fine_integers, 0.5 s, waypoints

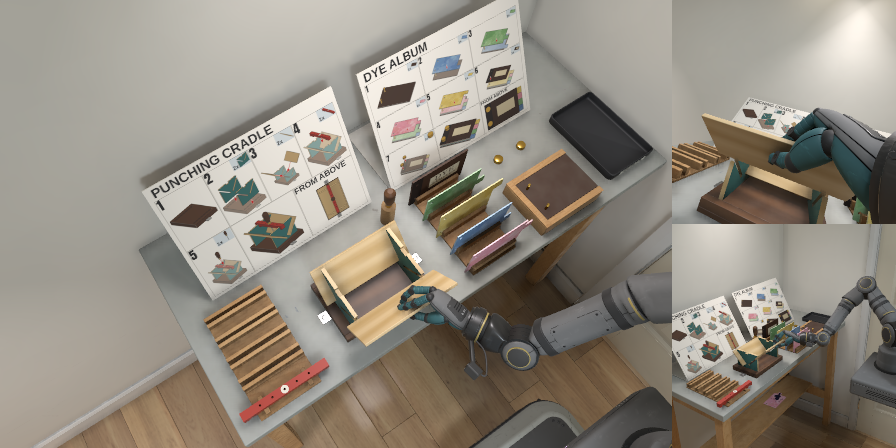R 534 208 132, 56 61 -56, 74 -6 67, 2, tips 13 30 105, 18 43 106, 3 45 106. Base. Camera 318 466 1155, 38 -22 -90, -55 -84 -3
53447,20834,13219,17185,21208,14471,152,1329,3006,10490,1767,4305,10566,337,4531,10551,0,0,0

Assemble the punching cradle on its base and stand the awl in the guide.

54220,20818,12706,17187,21209,14475,0,1747,4690,9885,1716,3784,10257,371,4279,10421,-81,-4,0
